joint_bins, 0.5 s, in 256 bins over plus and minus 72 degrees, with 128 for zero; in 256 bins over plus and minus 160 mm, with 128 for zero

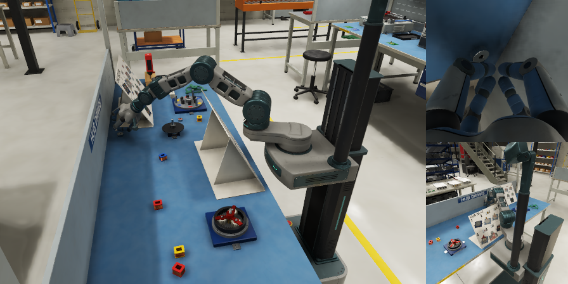R joints 24 1 50 75 4 9 4, 810 -359 916, 62 -36 -69, 60 -35 72, 14, tips 0 -17 158, 16 0 157, 0 16 158, -16 0 158. Torso joints 579. Base. Camera 637 1058 1656, -18 -83 -53, -98 21 0

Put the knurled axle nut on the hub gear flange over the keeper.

128 128 135 115 128 143 127 22 128 128 128 128 128 128 128 128 128 128 128 128 128 128 128 128
